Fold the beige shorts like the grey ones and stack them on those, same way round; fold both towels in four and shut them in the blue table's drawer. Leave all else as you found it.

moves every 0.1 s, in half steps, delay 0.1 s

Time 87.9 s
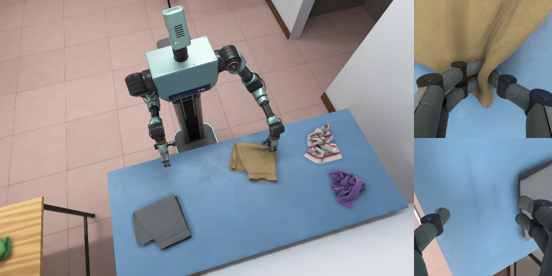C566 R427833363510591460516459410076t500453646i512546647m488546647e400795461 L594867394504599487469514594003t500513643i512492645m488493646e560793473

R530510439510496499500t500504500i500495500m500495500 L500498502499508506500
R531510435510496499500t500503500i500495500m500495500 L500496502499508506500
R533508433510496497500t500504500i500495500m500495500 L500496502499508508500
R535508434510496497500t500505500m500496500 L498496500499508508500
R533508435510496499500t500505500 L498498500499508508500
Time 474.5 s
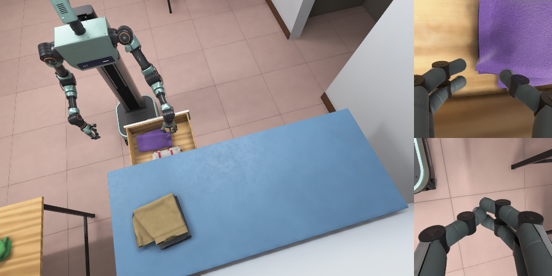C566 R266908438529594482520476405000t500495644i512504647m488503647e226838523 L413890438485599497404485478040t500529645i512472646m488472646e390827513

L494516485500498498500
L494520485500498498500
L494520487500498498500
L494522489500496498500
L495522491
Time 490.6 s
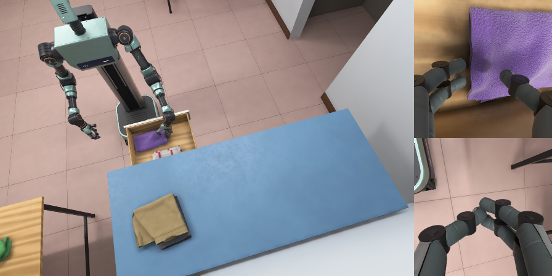C566 R266908438529594482520476405000t500495644i512504647m488503647e226838523 L401899438467594489411466470040t500529645i512472647m488472647e388829516

L513488504503500490500
L511484505503500492500
L511480505503500492500
L509472505505500489500
L507464503504500487500
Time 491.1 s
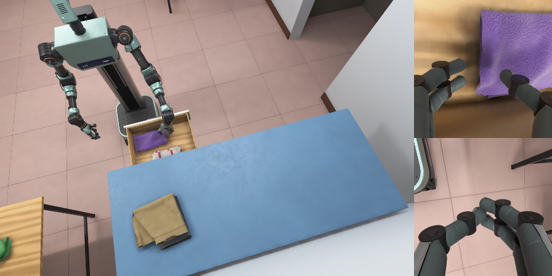C566 R266908438529594482520476405000t500495644i512504647m488503647e226838523 L404896439475596491409473469040t500529645i512472647m488472647e388829516

L502454502504500485500
L500452502504500485500
L500468502
L500486502
L500496502502500500500
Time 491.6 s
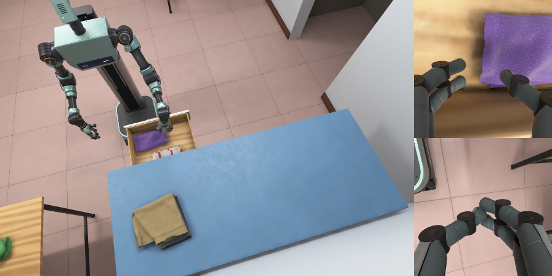C566 R266908438529594482520476405000t500495644i512504647m488503647e226838523 L406886439485599495407484468040t500529645i512472647m488472647e386830517

hold
hold
L495480505493502497500t500496500i500505500m500505500
L491460509489504494500t500495500
L486438516482506488500t500495500i500505500m500506500
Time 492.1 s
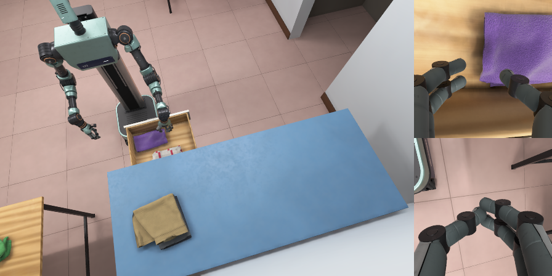C566 R266909438529594483520476405000t500495644i512504647m488503647e226838523 L406885439486599494406485469038t500528645i512473647m488473647e386831517

L483428521480506485500t500495500i500505500m500506500
L480434527475506483500t500495500i500505500m500506500
L478444529473504484500t500495500i500505500m500506500
L476456532472500486500t500495500i500505500m500506500
L475460536470498486500t500495500i500505500m500506500
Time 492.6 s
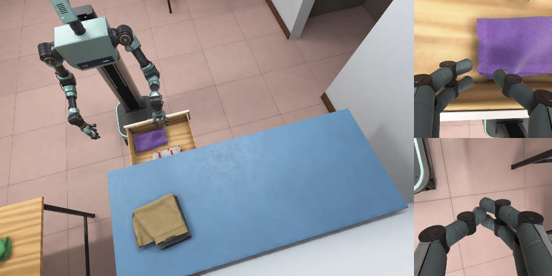C566 R266908438529594483520476405000t500495644i512504647m488503647e226838523 L401868445500596473403493476020t500519645i512481647m488483647e383837536

L473468538468498486500t500495500i500505500m500506500
L473472540468498486500t500495500i500506500m500506500
L473478540470498486500t500495500i500506500m500506500
L473484538474498488500t500495500i500506500m500506500
L477492534478498491500t500495500i500506500m500506500
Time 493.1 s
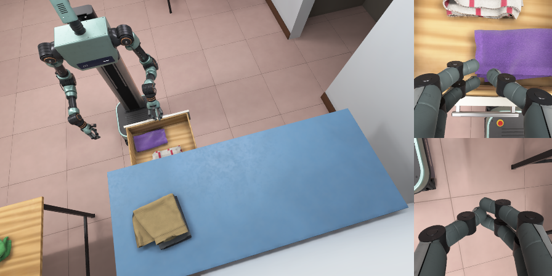C566 R266908438529594482520476405000t500495644i512504647m488503647e226838523 L395861453511586451403498475006t500512645i512488647m488490647e378838555

L483496525483498492500t500495500i500506500
L492498515t500499500i500502499m500502499
Lt500492497i500507497m500507497
Lt500484491i500513493m500513493
L500500500t500476485i500519490m500519489
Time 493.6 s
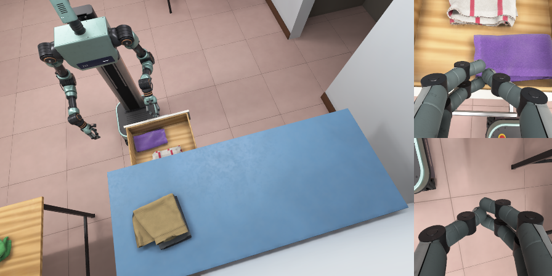C566 R266908438529594482520476405000t500495644i512504647m488503647e226838523 L391860458516579441404500474000t500507645i512495646m488496646e371837567

L499500504498500500500t500482489i500514493m500515492
L493502521492500497500t500490495i500508497m500509496
L488504540483500496500t500497498i500502499m500503499
L483506551479500495500t500503501i500498501m500499501
L485510549479500495500m500499500
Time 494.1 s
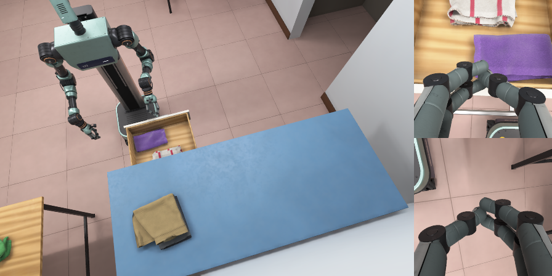C566 R266909438529594483520476405000t500495644i512504647m488503647e226838523 L390861462518574435404500474000t500504644i512498645m488498646e369833580

L484518545479500495500
L486524542479500495500i500499500
L488536540481500495500
L489542536483500494500
L491530523487500496500
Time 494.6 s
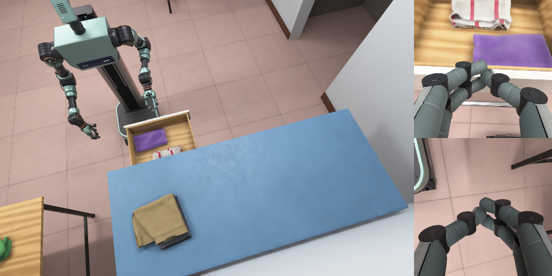C566 R266908438529594482520476405000t500495644i512504647m488503647e226838523 L387866472521562424403500474000t500506644i512496646m488497646e363825595

L497510508
hold
Li500501500
L500498500
hold
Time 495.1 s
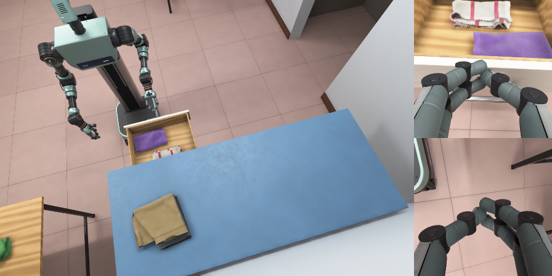C566 R266908438529594482520476405000t500495644i512504647m488503647e226838523 L386870475522557421403500474000t500506644i512497646m488497646e359822598

hold
L500498498
hold
Lt500499500
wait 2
L497536508496500501500
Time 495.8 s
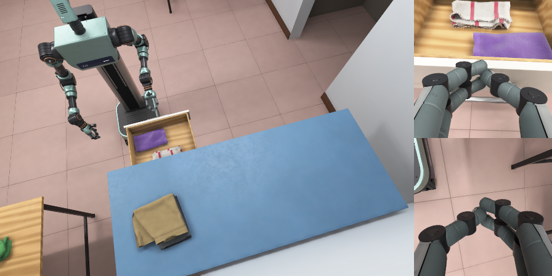C566 R266908438529594482520476405000t500495644i512504647m488503647e226838523 L386870475522557421404500474000t500505644i512497646m488497646e359823598

L497574510494500499500
L500594500m500501500
L504584483
L504550483498500500500
L503520492
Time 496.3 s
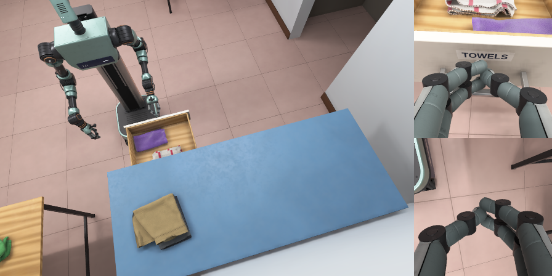C566 R266908438529594482520476405000t500495644i512504647m488503647e226838523 L386888473522555419404500474000t500505644i512497646m488497646e355826593

hold
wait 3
L500500502
hold
hold
hold
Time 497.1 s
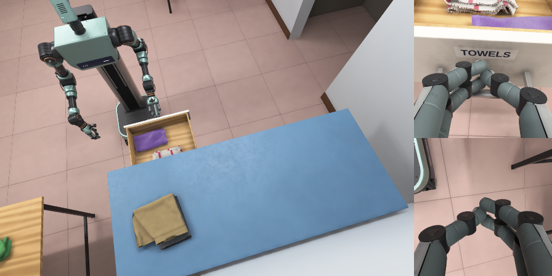C566 R266908438529594482520476405000t500495644i512504647m488503647e226838523 L386889473522554419404500474000t500505644i512497646m488497646e355827592

L501500494
L504500485
L505498481t500499500
L505498479
L505498481
L505498479
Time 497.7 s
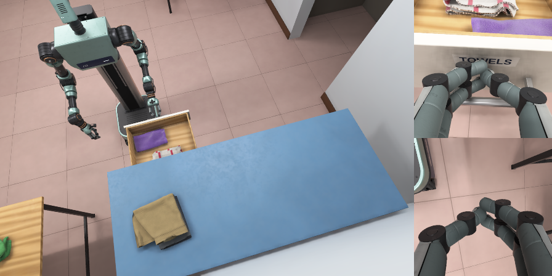C566 R266908438529594482520476405000t500495644i512504647m488503647e226838523 L387889470522555419404500474000t500505645i512497645m488497646e356829589

L506496473
L509496464
L511496452
L514496441t500500499
L513494435i500498502
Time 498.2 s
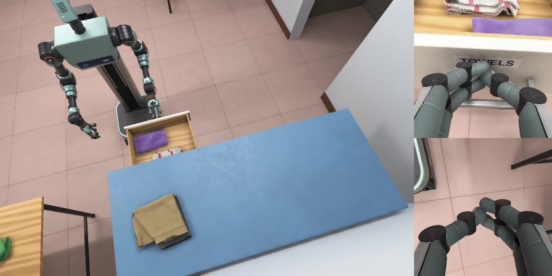C566 R266908439529594482520476405000t500495644i512504647m488503647e226838523 L389889465522555419404500474000t500505645i512498644m488497646e357832584

L515494433
L514494431
L514494431
L514494431
L514494431
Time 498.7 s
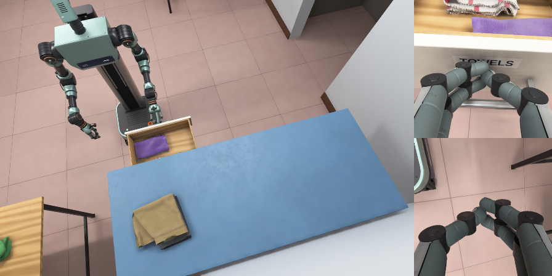C566 R266908438529594482520476405000t500495644i512504647m488503647e226838523 L391889455522555419404500474000t500506644i512498643m488497646e359836575

L514494431
L514494431
L514494431
L515494433
L515494433
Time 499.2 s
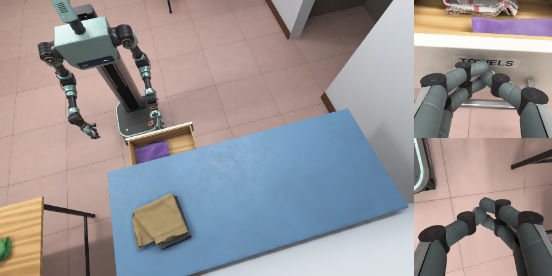C566 R266908438529594482520476405000t500495644i512504647m488503647e226838523 L395889441522555419404500474000t500506644i512498643m488497646e361840561

L514494431
L514494431
L512494432
L513494434500502500500
L513494434
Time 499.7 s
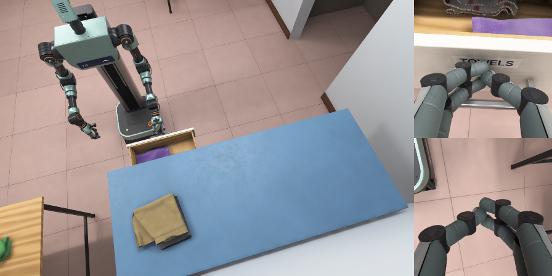C566 R266908438529594482520476405000t500495644i512504647m488503647e226838523 L399889428522555419404500474000t500506644i512498643m488497646e364841548

L515494433502500500500
L512494432502500502500
L512494432504500501500m500501500
L512494432
L512496432502500500500
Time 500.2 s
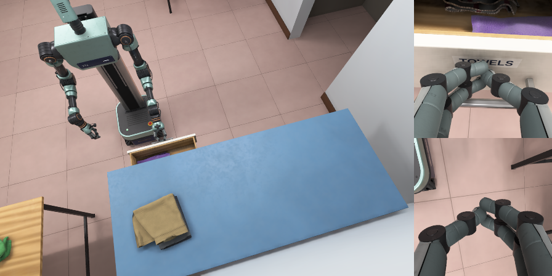C566 R266908438529594482520476405000t500495644i512504647m488503647e226838523 L402889417521557421403500474000t500506644i512498643m488498646e367840537

L513496434502500502500
L513496434504500501500
L513496434504502501500
L511496438504502501500
L510496442
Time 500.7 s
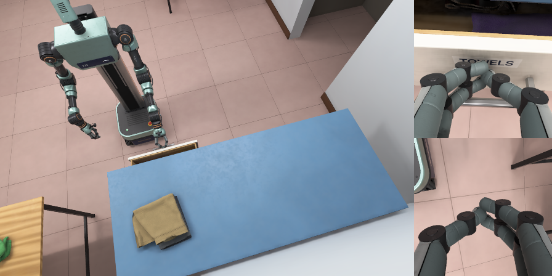C566 R266908438529594482520476405000t500495644i512504647m488503647e226838523 L405889405521560423403500474000t500506644i512498643m488498646e370837523

L507496450502500500500
L504496457502500500500
L502496469
hold
hold
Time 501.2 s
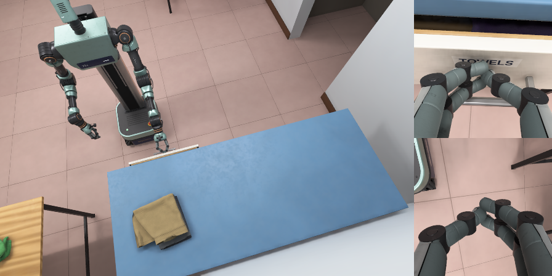C566 R266908438529594482520476405000t500495644i512504647m488503647e226838523 L407889397521562424403500474000t500506644i512498643m488498646e372833514

hold
L501498476
L503496465502500502500
L504496459
L506498457
L506498459502500500500
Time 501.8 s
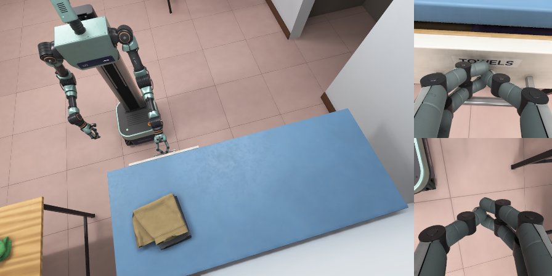C566 R266908438529594482520476405000t500495644i512504647m488503647e226838523 L408889393521563425404500474000t500506644i512498643m488498646e373830508

L504496461
L503496465502502502500
L502496469
L502496471
L500496474500500500500
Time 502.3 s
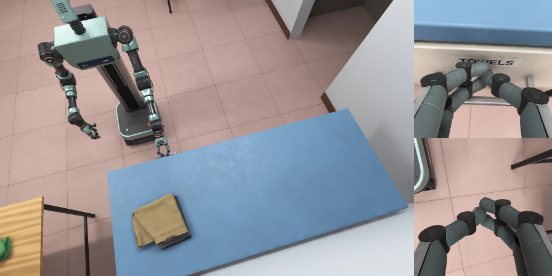C566 R266908438529594482520476405000t500495644i512504647m488503647e226838523 L410889388520564426403500474000t500506644i512499643m488498646e375826502

L499496476
L499496478
hold
L499496478
Li500497504
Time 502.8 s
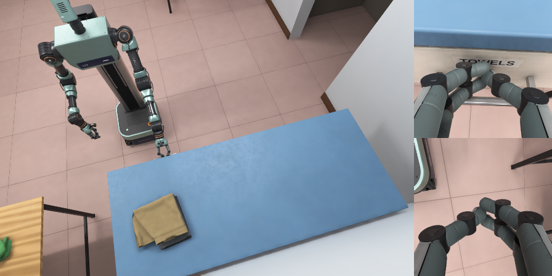C566 R266908438529594482520476405000t500495644i512504647m488503647e226838523 L410889387520565426403500474000t500506644i512499642m488498646e376824500

hold
Ri500499499m500498499 L497496480t500501500i500496504
R499500496t500490502i500510501m500509501 L496494486t500511502i500485506m500489502
R499498496t500471503i500526502m500529502 L493492495t500527503i500467507m500470503
R500494498t500460502i500539501m500541501 L491490507498500500500t500537502i500454505m500458501
R500492500t500468500i500530500m500533499 L493488523498500498500t500533500i500456504m500467499
R500490502t500480498i500521498m500521498 L495484535498500498500t500520498i500463499m500479497
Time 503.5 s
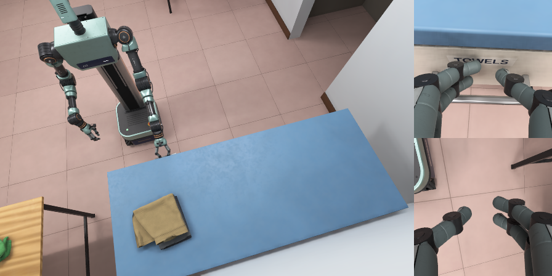C566 R265908438529594482520476405039t500470647i512527649m488527649e226838523 L408889387520564426403500474036t500531647i512482646m488473649e374827503

R501488504 L490486544498500500500t500508498i500482497
R501486504 L488484544496500501500i500496499
R500486502t500499500m500502499 L488484544496500499500i500503501m500498500
R500486500 L490484542496500499500i500505501
R500488500i500501500 L492484542
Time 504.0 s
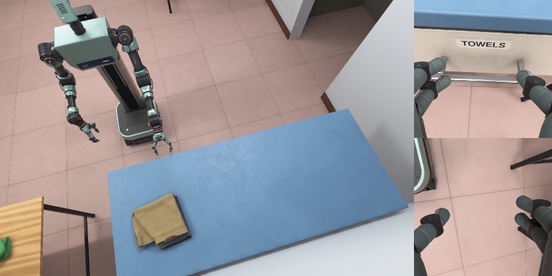C566 R266905438529594482520476405080t500451645i512547647m488548647e225838523 L406885397520562424403500474082t500549645i512449646m488452646e371834516

R500488502 L494482541496500499500
R500486502 L494480541496500499500
R498484502 L496478541496500499500
R498484500 L496476541496500499500
R500484500 L496476541496500499500
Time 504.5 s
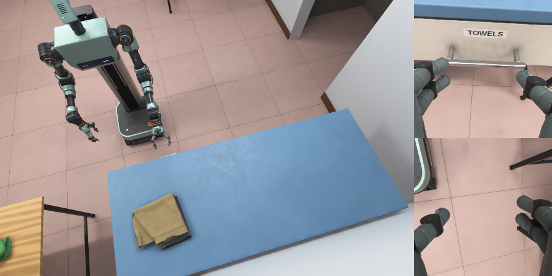C566 R266902438529594482520476405080t500451645i512548647m488548646e224838523 L405880407521560423403500474081t500549645i512452647m488452647e369838528

R502482500 L496476539
R500482502 L496474539496500501500
R500482502 L496474539496500499500
R500482502 L497474537496500499500
R500482500 L496474539496500499500
